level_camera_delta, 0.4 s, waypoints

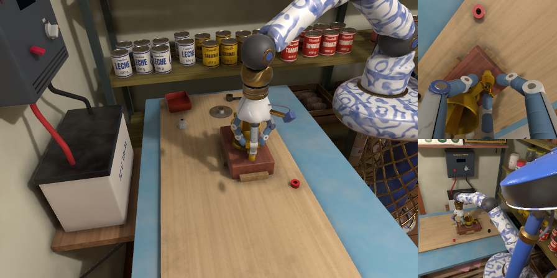R 95 475 606, 0 100 0, -91 0 -42, 35, tips 0 -26 147, 22 13 146, -22 13 147. Base. Camera 593, -3 60 80, 100 5 0

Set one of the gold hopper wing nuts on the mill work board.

R500504500500500500487t500509500i495497500m507496500 B500500500
